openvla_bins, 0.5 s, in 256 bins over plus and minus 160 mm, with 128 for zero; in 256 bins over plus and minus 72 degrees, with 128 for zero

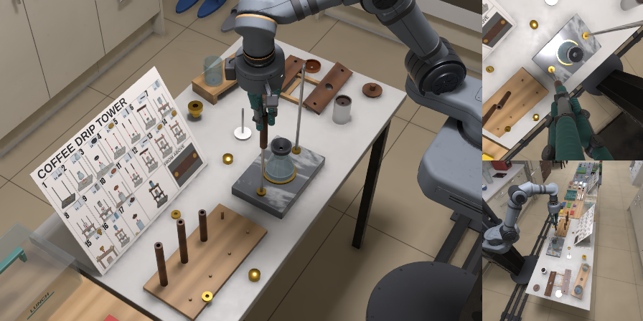R 50 -90 1533, 7 59 80, 55 -69 46, 18. Base. Camera 1369, 0 -67 -74

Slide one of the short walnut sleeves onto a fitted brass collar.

127 157 156 154 141 116 26 128 128 128
